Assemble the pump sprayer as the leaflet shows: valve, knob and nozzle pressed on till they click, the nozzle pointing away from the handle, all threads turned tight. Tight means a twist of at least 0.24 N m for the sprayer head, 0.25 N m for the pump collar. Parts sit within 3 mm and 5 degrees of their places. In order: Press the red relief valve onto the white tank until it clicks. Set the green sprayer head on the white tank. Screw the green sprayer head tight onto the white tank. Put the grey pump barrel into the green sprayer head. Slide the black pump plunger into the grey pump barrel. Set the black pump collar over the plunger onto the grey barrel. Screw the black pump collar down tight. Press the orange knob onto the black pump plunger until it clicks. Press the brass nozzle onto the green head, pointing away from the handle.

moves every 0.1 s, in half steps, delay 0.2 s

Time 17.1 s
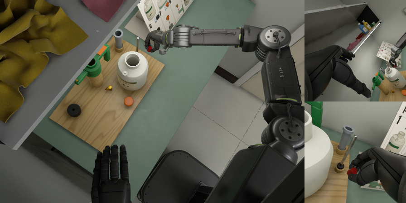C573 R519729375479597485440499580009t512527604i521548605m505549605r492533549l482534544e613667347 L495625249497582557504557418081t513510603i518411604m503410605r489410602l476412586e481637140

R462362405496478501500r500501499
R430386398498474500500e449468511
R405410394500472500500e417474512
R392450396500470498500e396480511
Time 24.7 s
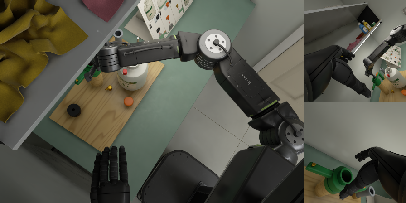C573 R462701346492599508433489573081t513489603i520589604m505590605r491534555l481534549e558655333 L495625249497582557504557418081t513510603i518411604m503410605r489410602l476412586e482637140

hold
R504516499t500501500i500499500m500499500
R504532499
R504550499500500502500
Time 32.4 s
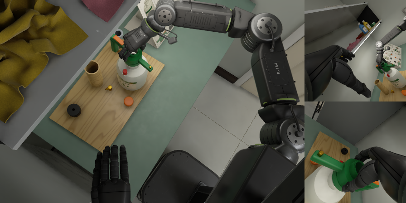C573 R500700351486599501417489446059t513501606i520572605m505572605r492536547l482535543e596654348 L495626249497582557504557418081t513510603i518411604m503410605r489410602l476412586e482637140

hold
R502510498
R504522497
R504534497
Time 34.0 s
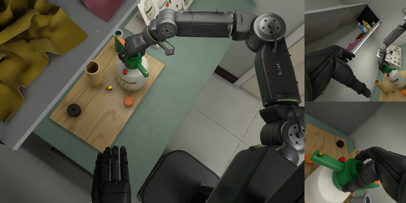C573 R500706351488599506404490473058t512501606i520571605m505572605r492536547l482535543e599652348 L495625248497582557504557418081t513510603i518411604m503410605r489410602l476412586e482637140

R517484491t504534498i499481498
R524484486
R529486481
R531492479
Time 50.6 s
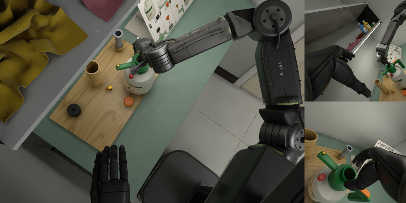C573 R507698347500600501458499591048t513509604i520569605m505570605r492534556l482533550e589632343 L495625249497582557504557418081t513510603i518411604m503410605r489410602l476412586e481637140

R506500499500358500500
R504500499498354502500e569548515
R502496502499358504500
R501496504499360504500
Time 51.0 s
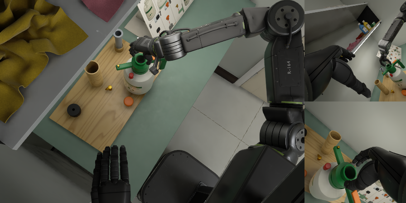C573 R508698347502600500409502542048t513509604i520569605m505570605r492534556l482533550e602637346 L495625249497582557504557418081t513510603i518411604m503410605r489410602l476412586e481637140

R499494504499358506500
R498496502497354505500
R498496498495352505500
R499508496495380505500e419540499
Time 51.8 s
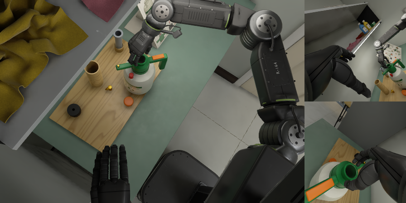C573 R508700348499600500432499426048t513509604i520569605m505570605r492534556l482533550e594650347 L495625249497582557504557418081t513510603i518411604m503410605r489410602l476412586e481637140

R504530501502578498500e551488504
R505530503501616496500
R503530504501632496500i500501501
R505530503500632498500i500501501
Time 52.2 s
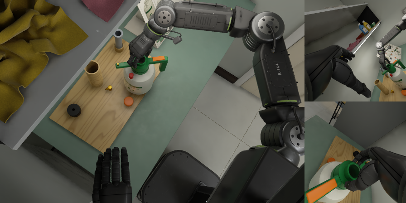C573 R508702347499600500415499448048t512509604i520569604m505570604r492534556l482533550e598649348 L496625248497582557504558418081t513510603i518411604m503410605r489410602l476412586e481637140

R504530499500630498500e522472496
R504530499498628498500i500501501m500500502e498492498
R502530502500636498500
R501524504500636498500
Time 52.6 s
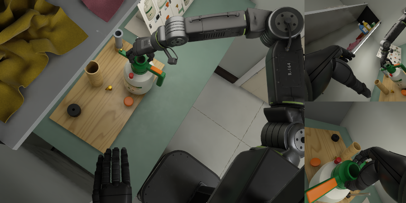C573 R508702347498600501400498507048t511509604i520569605m505570604r492534556l482533550e604644347 L496625248497582557504557418081t513510603i518411604m503410605r489410602l476412586e481637140

R501496504500606498500t503499500i500501501
R501468504500556498500
R500462502499482496500i500501501m500499502
R502466500500420498500e538494500
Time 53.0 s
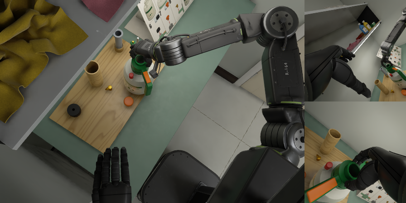C573 R508702347498600501425498566048t512509604i520570605m505570605r492534556l482533550e600643347 L495625248497582557504557418081t513510603i518411604m503410605r489410602l476412586e481637140

R506478497500378498500t499500500i500499499m500500499
R508490499498362500500i500499499
R502492502498358502500
R497496505497356505500
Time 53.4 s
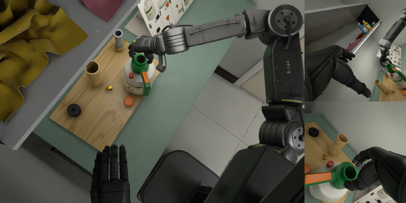C573 R509698347502600500403502524048t513509604i520570605m505569606r492534556l482533550e605643347 L495625249497582557504557418081t513510603i518411604m503410605r489410602l476412586e481637140

R496496503497352505500
R498498498495352505500
R499508496495384505500e422534497
R501526494495428505500e446522495
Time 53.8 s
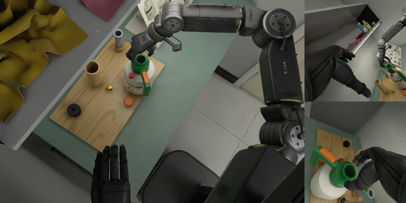C573 R508698348502600501409502458048t513509604i520570605m505570605r492534556l482533550e602648348 L495625249497582557504557418081t513510603i518411604m503410605r489410602l476412586e481637140

R501542496e473518496
R504550497500492502500
R502538500502534500500
R504530501502582498500
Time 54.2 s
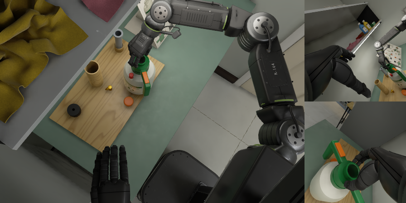C573 R508702347500600499434499425048t513509604i520570605m505570605r492534556l482533550e593652347 L495626249497582557504557418081t513510603i518411604m503410605r489410602l476412586e481638140

R505530503501618496500
R503530504502632498500e563460500
R504530501500634498500i500500501m500501502e544454497
R504530499500632498500i500500502e518470497
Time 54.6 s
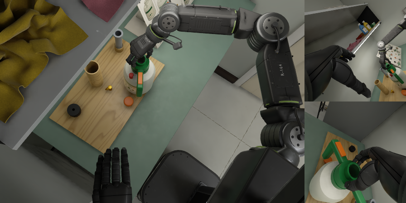C573 R508703347499600501406499466048t512509604i520570604m505569604r492534556l482533550e601650348 L496625248497582557504558418081t513510603i518411604m503410605r489410602l476412586e481637140

R502530500498634498500
R502530502498640498500m500501503
R501520504500634498500t502500501m500500502
R499490504500598498500
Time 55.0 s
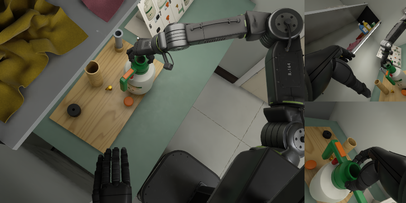C573 R508703347498600501404498527049t511509604i520570605m505571605r492534556l482533550e605646347 L496625248497582557504557418081t513510603i518411604m503410605r489410602l476412586e481637140

R499466504t502500501m500499502e468468493
R501462504i500501500e487468494
Rt500506499i500499499m500497499r500500499l500500499
Rt500515498i499494499m500493498r500500498l500500498
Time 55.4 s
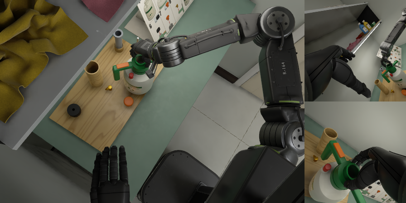C573 R507701347499600501429498570048t513509605i520570606m505570607r492534556l482533550e599644347 L494626249498582557504557418081t513510603i518411604m503410605r489410602l476412586e481637140

Rt499499500i500500499m500500499r500500499l501500500
Rt499494500m500503500r500500501
Ri500503500l500500501
hold
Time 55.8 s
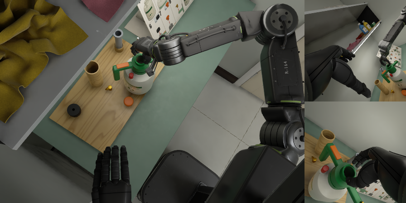C573 R508698347499600501430499571043t513513605i520569605m505568605r492534555l482533550e598641346 L495625249497582557504557418081t513510603i518411604m503410605r489410602l476412586e481637140

hold
R502498500500468500500
R502500500500424500500
R502500500500384500500
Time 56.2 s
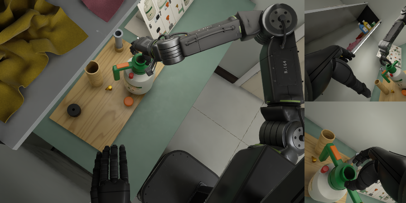C573 R508698347500600501428499569048t512509604i520570605m505570605r492534556l482533550e599641346 L495625249497582557504557418081t513510603i518411604m503410605r489410602l476412586e481637140

R502500502498364502500
R501498504499358504500
R499496504499356506500
R496494503499354506500e454538504
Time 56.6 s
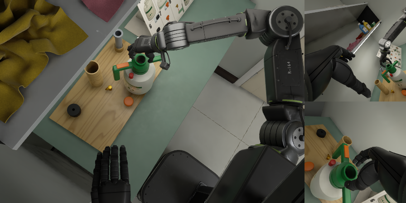C573 R508699347502600500402502521048t512509604i520570605m505570605r492534556l482533550e604644347 L495625249497582557504557418081t513510603i518411604m503410605r489410602l476412586e481637140

R498494498497350505500
R497504496497372505500
R499520494495414505500
R499534494
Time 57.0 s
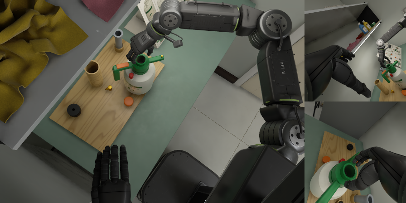C573 R508698348501600501416501446048t512509604i520570605m505570605r492534556l482533550e600649348 L495625249497582557504557418081t513510603i518411604m503410605r489410602l476412586e481637140

R503540495
R504538497500496500500
R504536497e491510497
R502538500502518498500e508506501
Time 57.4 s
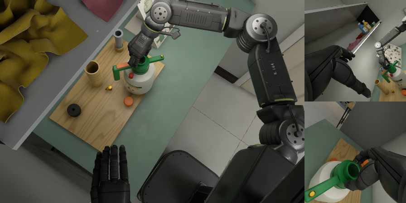C573 R507703347498600499434498425048t512509604i520570605m505569605r492534556l482533550e593654347 L495625249497582557504557418081t513510603i518411604m503410605r489410602l476412586e481637140

R502538502501550496500t501500500e533494503
R503538504501582496500i501501501
R503538506499602496500t503502501
R505538503499608496500t503502501m500502502
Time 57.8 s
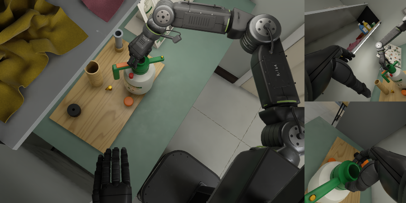C573 R507703347497600499424497435048t510508604i520568604m505568604r492534556l482533550e594654347 L496625248497582557504557418081t513510603i518411604m503410605r489410602l476412586e481637140

R503538504497610496500t504502501
R502538502497592496500m500502502
R500538502498562498500i501502501e504476497
Rt505502500e494486499
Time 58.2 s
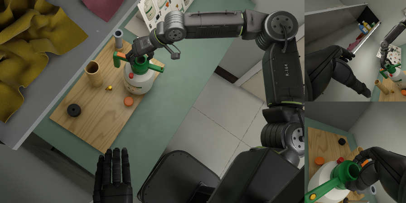C573 R508703347497600501401497486048t511509604i520569605m505569604r492534556l482533550e603649348 L496625248497582557504558418081t513510603i518411604m503410605r489410602l476412586e481638140

Ri500502501m500502502
Rt509502501i500503501m500503502
hold
Rt510503501i500504501m499503502
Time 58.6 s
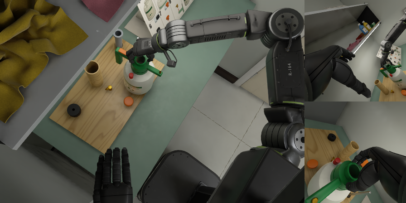C573 R507703347495600501400495505048t508508604i520568605m506569605r492534556l482533550e605645347 L496625248497582557504558418081t513510603i518411604m503410605r489410602l476412586e481637140

R501538504497518492500t511503501
R503538504497546492500m499503502
R500538502497558492500t512502501i500504501
R501538504497548494500t512502501
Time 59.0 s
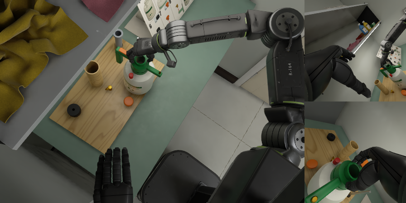C573 R508703347496600501400496509048t509509604i520569606m506569605r492534556l482533550e605645347 L496625248497582557504558418081t513510603i518411604m503410605r489410602l476412586e481637140

R499538504
Rt513501500i499504500
hold
hold
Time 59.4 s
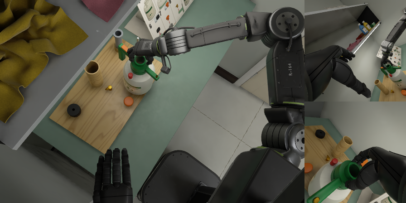C573 R508703346496600502405496530047t511510605i521569606m506571606r492534556l482533550e604644347 L496625248497582558504558418081t513510603i518411604m503410605r489410602l476412586e481637140

Rt513500500i499504499m498501501
R501534506497496494500
R501526506497482494500m498500502
R501516506497468494500i499503500
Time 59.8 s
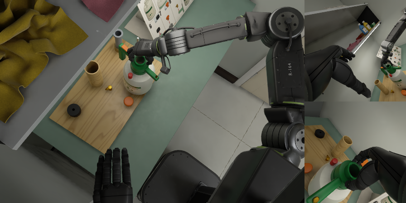C573 R508703346497600502405496530048t512510604i520570605m506571605r492534556l482533550e604644347 L496625248497582557504558418081t513510603i518411604m503410605r489410602l476412586e481637140

R503506506497460496500t512500500i500498500
R503492504497464496500i500497500
R502474502t506500500
R500450502498492498500t499500501
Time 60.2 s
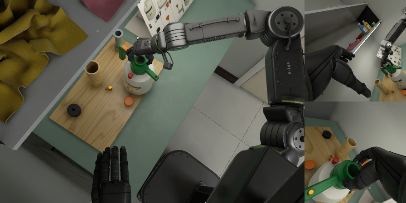C573 R507703347498600501401498514049t520509604i519572605m504569605r492534556l482533550e604644347 L495625249497582557504557418081t513510603i518411604m503410605r489410602l476412586e481637140

R499426506498502500500t491500500
R492424526497518505500t490500500m501500499
R481442554493536507500m501499498e487478496
R465470585487554508500t496500500e465486498
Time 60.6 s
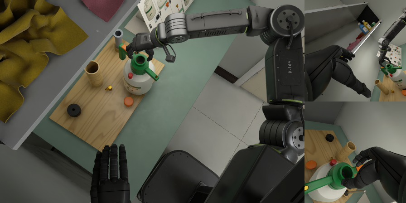C573 R507696348499600500400499509049t518509605i519570605m504571607r492534556l482533550e605643347 L495625249497582557504557418081t513510603i518411604m503410605r489410602l476412586e481637140

R451500608486566511500e445492497
R442524617484572511500e429504498
R439546618484574513500e416516496
R439564611484576513500
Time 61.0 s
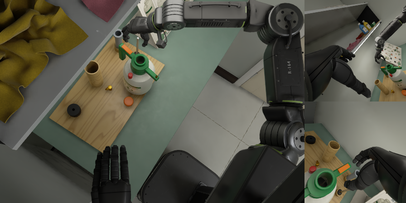C573 R501691361494600494407496536048t513509605i519570605m505570605r492534556l482533550e602640346 L495625249497582557504557418081t513510603i518411604m503410605r489410602l476412586e481637140

R444580605484578513500
R448590592484576513500
R456598578486572512500
R467594558489560510500
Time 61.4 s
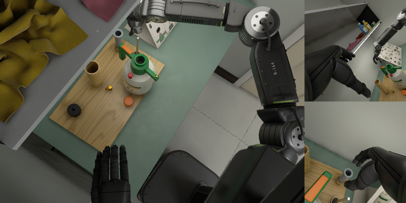C573 R491702380483598487432498574048t513509605i519570605m505570605r492534556l482533550e584645345 L495625249497582557504557418081t513510603i518411604m503410605r489410602l476412586e481637140

R480584538493542507500
R491562520497524505500
R499538508
hold
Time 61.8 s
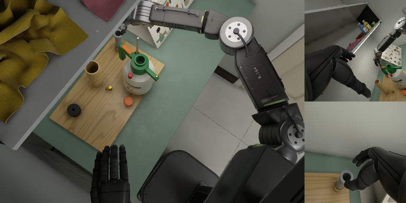C573 R486715387476596487453500588048t512509605i519570605m505570605r492534556l482533550e576652343 L495625249497582557504557418081t513510603i518411604m503410605r489410602l476412586e481637140

hold
hold
hold
hold
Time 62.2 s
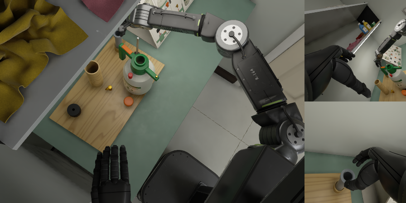C573 R486718388475596488456500590048t512509605i519570605m505570605r492534556l482533550e574655342 L495625249497582557504557418081t513510603i518411604m503410605r489410602l476412586e481637140

R501514496t500497500i500502500m500503500e491504495
R499528494e485510494
R499540494
R501544496
R502530498
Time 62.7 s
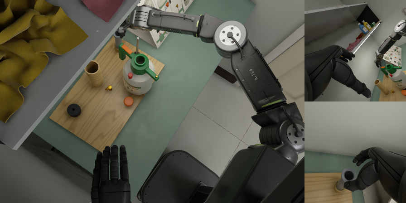C573 R485721388475596488456500590053t512507605i520572605m505572605r492534556l482533550e572656342 L495625249497582557504557418081t513510603i518411604m503410605r489410602l476412586e481637140

hold
hold
hold
R502500498
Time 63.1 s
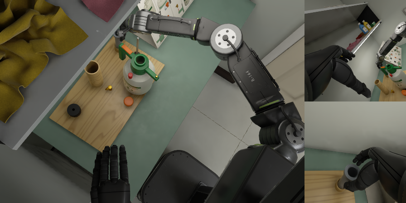C573 R485725388475596488456500590053t512507605i520572605m505572605r492534556l482533550e571658341 L495625249497582557504557418081t513510603i518411604m503410605r489410602l476412586e481637140

hold
Rt500503500i500497500m500497500
Rt500505500i500495500m500495500
Ri500495500
Rt500504500i500495500m500495500
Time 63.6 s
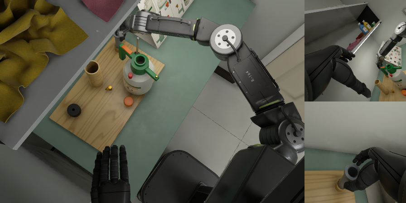C573 R485726388475596488456500590050t512508605i519570605m505571605r492534556l482533550e571658341 L495625249497582557504557418081t513510603i518411604m503410605r489410602l476412586e481637140

Rt500504500i500495500m500495500
Rt500504500i500495500m500495500
Rt500504500i500495500m500495500
Rt500499500i500498500m500495500
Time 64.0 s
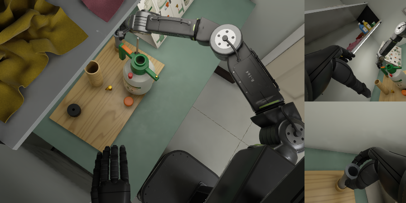C573 R485726388475596488456500590039t513513605i519564605m505564605r492534556l482533550e571658341 L495625249497582557504557418081t513510603i518411604m503410605r489410602l476412586e481637140

Rt500504500m500499500
Rt501512498i500497499m500497499r500500498l500500499
Rt501519496i500493499m500495498l501500498
Rt501519496i499491498m500492497r500500497
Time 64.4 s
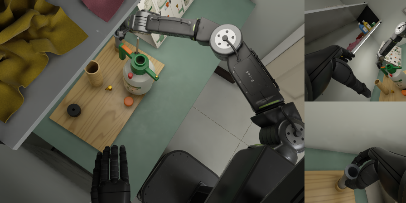C573 R485726388475596488456500590037t512513605i520562605m505562606r492534556l482533550e571658341 L495625249497582557504557418081t513510603i518411604m503410605r489410602l476412586e481637140

R504494497t501518496i499489498m500489497l501500498
R504478497r500500498l500500498
R504456497r500500498l500500498
R504428497t502518496r500500498l500500498
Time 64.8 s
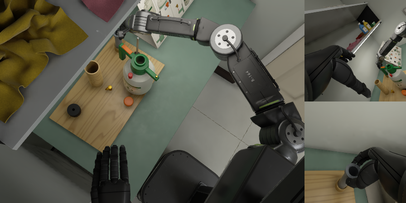C573 R485725388475596488456500590034t512516604i520561605m505562605r492534552l483533547e571658341 L495625249497582557504557418081t513510603i518411604m503410605r489410602l476412586e481637140

R505402491502500500500
R514374475504496501500r500500498l500500498e542422509
R527356453509490503500e569410513
R549352429511484504500e598408514
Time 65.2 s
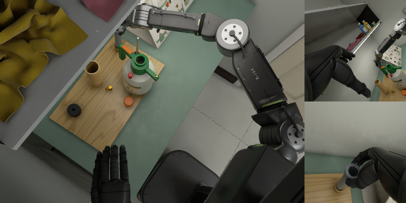C573 R485714387475596488456499590034t513515604i520561605m505562605r492534550l482533545e574654342 L495625249497582557504557418081t513510603i518411604m503410605r489410602l476412586e481637140

R569356414513480506500r500501498l500501499e620420513
R588364406511478504500e631434507
R600370406509476503500e636452502
R606374407504476499500e631466494
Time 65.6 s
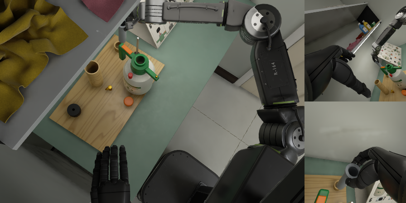C573 R492692377473596493449492586034t513515604i520561605m505562605r492534548l482534544e587639344 L495625249498582557504557418081t513510603i518411604m503410605r489410602l476412586e481637140

R602378408499474496500r499501499l500501499e618476489
R573386405493474495500e577474485
R540400402488474492500
R501434407486476490500
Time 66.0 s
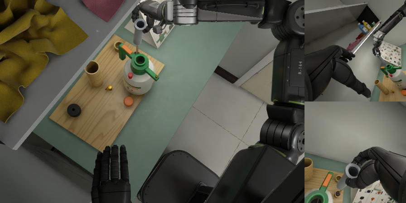C573 R509670362474596492438490578034t513515604i520561605m505562605r491535547l482535543e612632344 L495625249497582557504557418081t513510603i518411604m503410605r489410602l476412586e481637140

R476470419486480490500
R472508444488486492500
R481530469
R493530485496496499500
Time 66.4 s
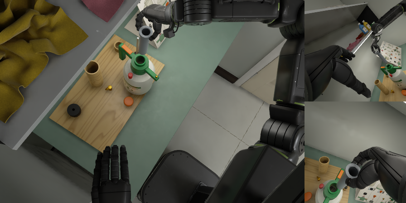C573 R508663348480596483429498571034t513515604i520561605m505562605r491535547l482535543e610628342 L495625249497582557504557418081t513510603i518411604m503410605r489410602l476412586e481637140

hold
hold
hold
hold
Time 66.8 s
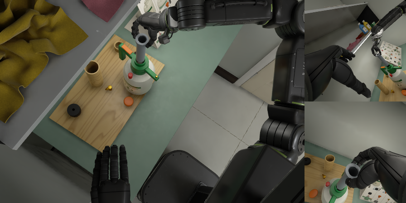C573 R507667347481596481428500569034t513515604i520561605m505562605r491535547l482535543e609629343 L495625249497582557504557418081t513510603i518411604m503410605r489410602l476412586e481637140

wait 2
R502500500
R502502500502500500500
R502510500
R502518500
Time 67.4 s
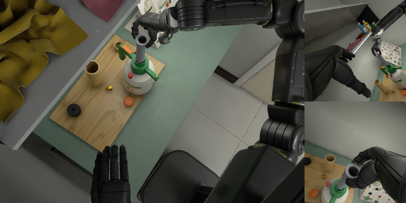C573 R507667347481596481428500569034t513515604i520561605m505562605r491535547l482535543e609629343 L495625249497582557504557418081t513510603i518411604m503410605r489410602l476412586e481637140

R502524500
R502524500
R502518500
hold
